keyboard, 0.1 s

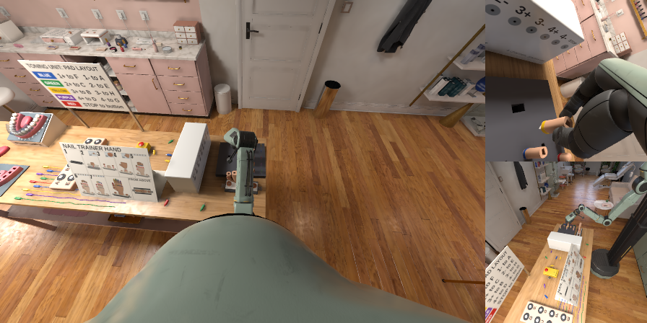R -31 713 592, 22 94 27, -64 -7 76, 2, tips 20 41 148, 21 71 150, 8 53 77, -13 51 68. Base. Head -6 55. Camera 1722, 0 82 57, 100 0 0

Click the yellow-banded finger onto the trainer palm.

> a1 r5 s11 e4 x2
